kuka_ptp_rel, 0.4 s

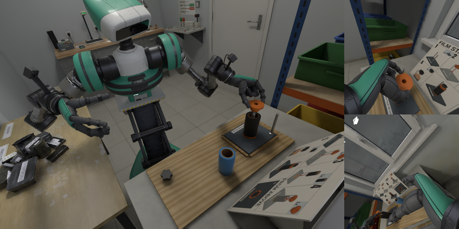R joints 21 60 8 133 -96 49 -85, 470 -148 344, 17 98 -12, 95 -19 -24, 96, tips 15 -12 123, 21 106 124, 4 106 125, -13 107 122, -28 104 102. L joints 23 35 2 131 -4 -107 103, 506 385 200, 70 -2 -71, -3 -100 0, 35, tips 15 -12 124, 15 -78 125, 6 -45 63, -10 -42 56, -22 -42 51. Torso joints 228. Camera 909 -77 591, -77 22 -60, 36 92 -13

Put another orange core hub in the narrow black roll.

L: PTP_REL {A1 -0.88, A2 -0.21, A3 -0.06, A4 -0.10, A5 -0.40, A6 0.80, A7 0.37}
L: GRIP(19.3)
